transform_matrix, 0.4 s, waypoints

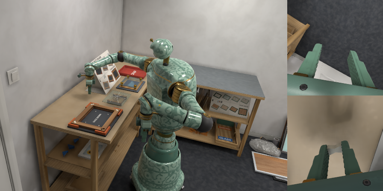R 502 -455 52, 0 0 -100, -26 -96 0, 23. L 371 409 209, 1 0 -100, 25 97 0, 46. Base. Camera 800 1340 978, -36 -81 -46, -93 35 9
right matrix: 0.965 -0.263 -0.002 0.502 -0.263 -0.965 0.000 -0.455 -0.002 0.000 -1.000 0.052; gripper: 0.023
left matrix: -0.969 0.245 0.010 0.371 0.245 0.969 0.002 0.409 -0.009 0.005 -1.000 0.209; gripper: 0.046
base: 0.000 0.000 0.000

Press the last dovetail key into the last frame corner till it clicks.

right matrix: 0.830 -0.557 -0.004 0.502 -0.557 -0.830 0.000 -0.312 -0.003 0.002 -1.000 0.070; gripper: 0.000
left matrix: -0.969 0.245 0.010 0.371 0.245 0.969 0.002 0.410 -0.009 0.004 -1.000 0.208
